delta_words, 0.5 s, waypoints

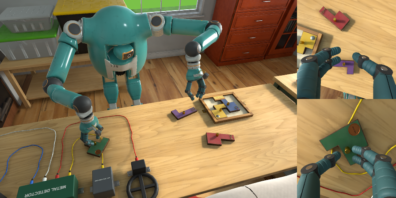R -262 762 541, 1 100 -2, -67 0 -75, 23, tips 0 -21 145, 12 19 147, -12 19 147. L 243 620 703, 16 92 -35, -86 -4 -50, 24, tips 0 21 145, 12 -20 146, -12 -20 146. Base. Camera 1537, 0 67 74, 100 -1 0

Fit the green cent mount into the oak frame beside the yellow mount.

R right 1 down 25 near 1 tipaway 1 tipleft 1 open 1t500499500i500500500m500500500 L right 0 open 1t500500500i500499500m500499500 B500500500
